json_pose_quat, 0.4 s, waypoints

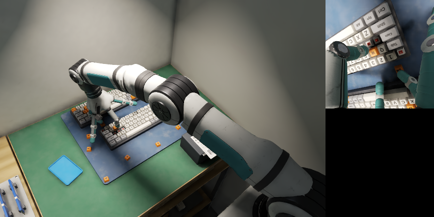R 722 93 52, -24 -18 -95, 96 10 -26, 74, tips 0 -45 146, 112 -36 130, 26 36 147, -26 36 146, -113 -37 129. Base. Camera 107 382 895, 48 -45 -75, -63 -77 5
{"arm": {"position": [0.722, 0.093, 0.052], "rotation": [0.028, -0.654, -0.742, 0.148], "gripper": 0.074, "thumb": [0.000, -0.045, 0.146], "index": [0.112, -0.036, 0.130], "middle": [0.026, 0.036, 0.147], "ring": [-0.026, 0.036, 0.146], "little": [-0.113, -0.037, 0.129]}, "base": [0.000, 0.000, 0.000]}

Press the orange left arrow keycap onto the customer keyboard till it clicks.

{"arm": {"position": [0.722, 0.080, 0.042], "rotation": [0.032, -0.653, -0.742, 0.152], "index": [0.114, -0.037, 0.128], "middle": [0.026, 0.037, 0.147]}}
